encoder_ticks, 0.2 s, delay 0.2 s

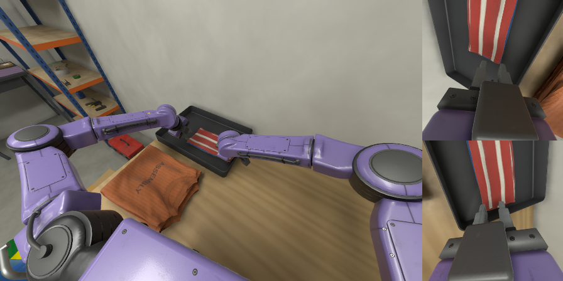R joints 108 -2 62 87 -87 -62 32, 533 122 909, 50 17 -85, 87 -16 47, 29. L joints 108 74 62 108 -85 -62 -45, 563 344 913, 46 -9 -88, -87 16 -47, 29. Torso joints 731. Base. Head 22 48. Camera 123 30 1445, 62 25 -74, 38 -93 0
3277,2027,2759,3043,1060,1343,2414,29,3274,2884,2753,3279,1077,1348,1540,29,731,0,0,2048,2299,2594

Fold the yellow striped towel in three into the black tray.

3293,2033,2766,3058,1072,1334,2418,29,3289,2893,2757,3291,1090,1326,1545,29,731,0,0,2048,2297,2593
